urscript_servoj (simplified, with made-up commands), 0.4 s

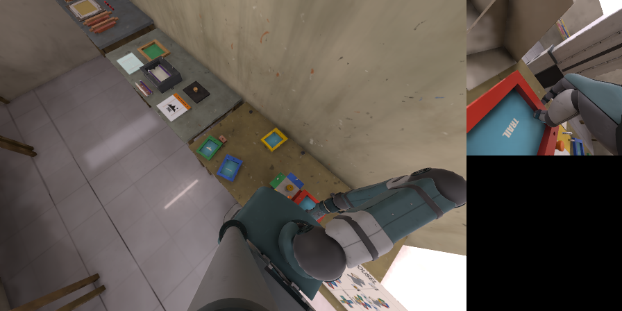R joints 23 76 111 33 158, 260 -84 943, 2 24 -97, -100 9 0, 4, tips 16 33 124, 16 59 125, 7 45 63. Torso joints 975. Base. Camera -18 210 1901, 27 24 -93, 66 -75 0
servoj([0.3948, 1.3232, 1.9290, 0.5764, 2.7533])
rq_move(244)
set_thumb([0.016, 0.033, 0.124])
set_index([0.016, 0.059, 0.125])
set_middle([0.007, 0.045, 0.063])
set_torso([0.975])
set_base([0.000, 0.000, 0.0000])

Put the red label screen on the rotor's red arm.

servoj([0.3930, 1.3482, 1.9073, 0.5713, 2.7549])
rq_move(255)
set_thumb([0.019, 0.060, 0.113])
set_index([0.021, 0.033, 0.113])
set_middle([0.006, 0.044, 0.063])
set_base([0.000, 0.000, -0.0002])
